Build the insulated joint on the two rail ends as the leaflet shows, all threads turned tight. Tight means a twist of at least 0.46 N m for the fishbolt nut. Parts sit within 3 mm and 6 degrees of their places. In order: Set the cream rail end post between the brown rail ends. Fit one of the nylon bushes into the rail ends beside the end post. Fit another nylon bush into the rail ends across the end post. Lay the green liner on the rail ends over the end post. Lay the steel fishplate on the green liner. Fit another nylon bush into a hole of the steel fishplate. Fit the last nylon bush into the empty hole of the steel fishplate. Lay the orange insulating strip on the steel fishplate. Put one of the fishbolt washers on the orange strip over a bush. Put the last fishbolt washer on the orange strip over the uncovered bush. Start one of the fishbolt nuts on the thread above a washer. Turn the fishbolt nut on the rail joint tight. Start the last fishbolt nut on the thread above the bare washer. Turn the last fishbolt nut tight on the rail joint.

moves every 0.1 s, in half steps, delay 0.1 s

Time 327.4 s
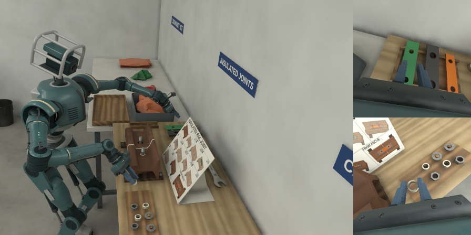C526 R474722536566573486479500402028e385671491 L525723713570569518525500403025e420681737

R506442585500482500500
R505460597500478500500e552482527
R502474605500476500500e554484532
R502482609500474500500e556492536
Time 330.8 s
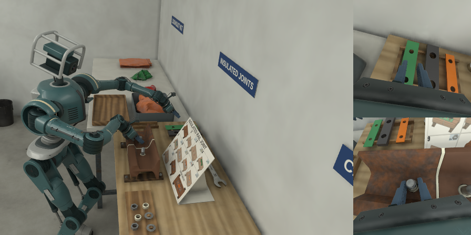C526 R471727625560573533548500412028e425678533 L525723713570569518525500403025e420681737

hold
hold
R500500500500500500510
R500500500500500500508
hold
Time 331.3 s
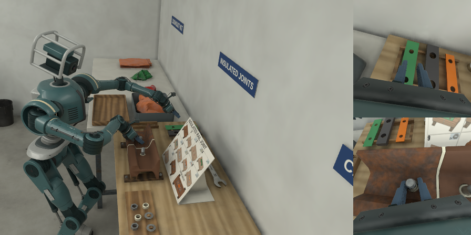C526 R471727625560573533548500412034e425678533 L525723713570569518525500403025e420681737

hold
hold
hold
R500484500e502482499 L508506503500500504540
R499464498 L520514504499502512540
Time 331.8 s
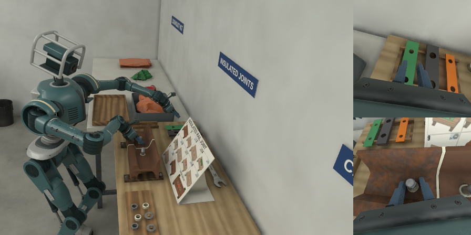C526 R470726625560573533548500412036e425676533 L526723713569570518525500403026e421681736

R501444493500502500500 L531524506495504518540
R505434482500506500500 L536532506495504522537
R510442456500510500500 L528532505496502520500
R516462429500516500500 L519528502497502512500
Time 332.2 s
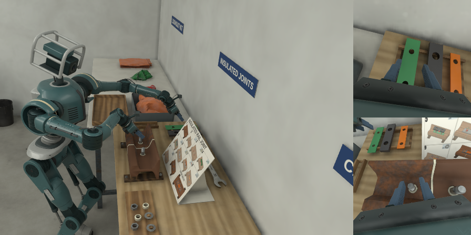C526 R472713621561573531545500411036e424669529 L533729715558580514523500403062e429683729

R519482408499520498500e471486441 L510516502498500505500
R520494394499524498500e463490438 L503508501
R520500390501526497500e457494436
R519500388501526497500
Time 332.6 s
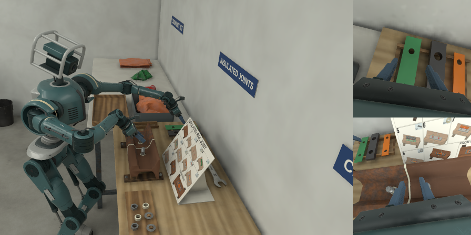C526 R476711599566572520529500404036e416667516 L534732715556582513523499403072e431684727

R517500389499524498500
R516502387500524500500
R515506390500524500500
R513508389499526498500e451500456
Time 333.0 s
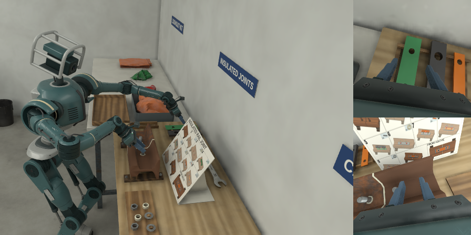C526 R479712574569572508511500401036e405668504 L534732715556582513523500403072e431684727

R511508389499526498500e451496461
R511508389499524498500
R508514388499524498500
R507518389501526497500
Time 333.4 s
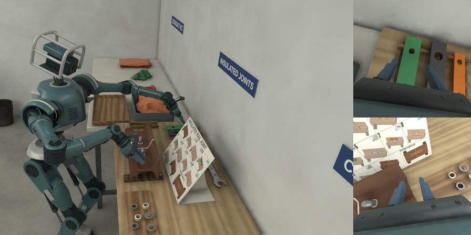C526 R482714550571571494492500400036e394669496 L534732715556582513523500403072e431684727

R506524392501524497500
R503532395500524500500e460508479
R501536401500522500500e467506485
R500536410499520498500e473508488
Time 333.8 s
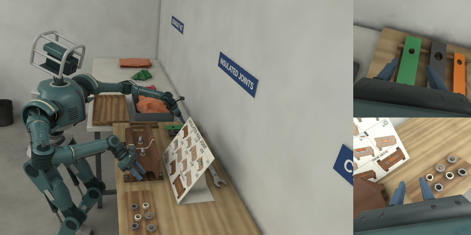C526 R482720527569570482475501403036e385671491 L534732715556582513523500403072e431684727

R501530431499516498500
R500518456500510500500
R499508478
hold
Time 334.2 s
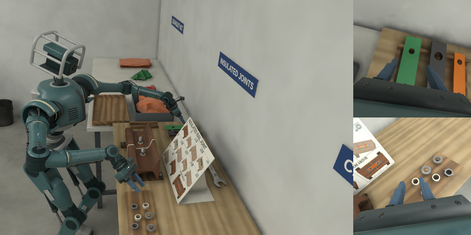C526 R482725516568570477467501406036e382673490 L534732715556582513523500403072e431684727

hold
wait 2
L501510502
L499522503
L499536503501500502500
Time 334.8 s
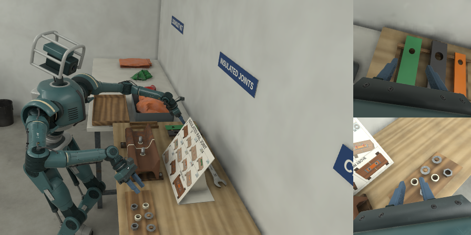C526 R482725516568570477467500406036e382673490 L534734715556582513523500403072e431685727

L500542504
L500544504
L501536502
L500524500
